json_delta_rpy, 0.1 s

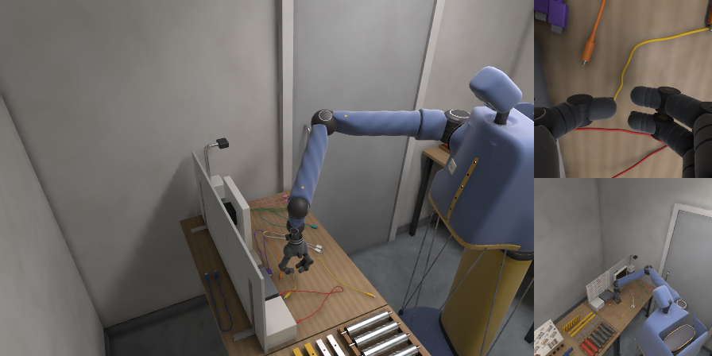R 796 25 73, -1 2 -100, -95 -31 1, 13, tips 0 -18 158, 15 17 160, -15 17 160. Base. Camera 956 1218 1389, -3 -83 -56, -100 6 -3

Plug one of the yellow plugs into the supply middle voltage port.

{"arm": {"position": {"x": 0.2, "y": 0.1, "z": -2.7}}}
